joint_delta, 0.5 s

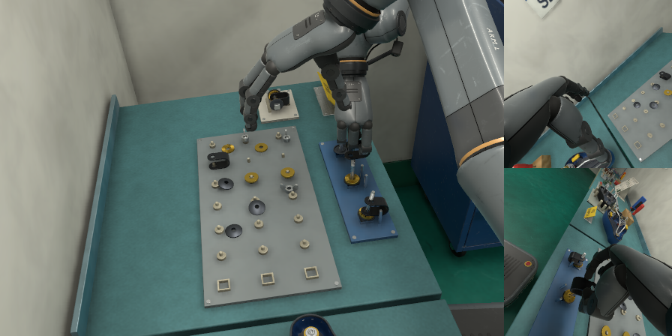R joints 25 75 -55 135 76 -46 -30, 376 -134 106, 0 -4 -100, 7 100 -4, 7, tips 17 28 108, 25 60 110, 6 45 64, -14 43 57. L joints 53 54 -40 137 49 -104 75, 497 91 369, 0 0 -100, -100 0 0, 96, tips 17 13 122, 29 -106 123, 6 -107 125, -18 -107 121. Torso joints 744. Camera 516 642 753, 7 -75 -66, -100 -1 -8

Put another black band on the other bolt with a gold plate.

R492498494498496505491493t503517492i499484491m500500500r500499501 L500500500501500500500500
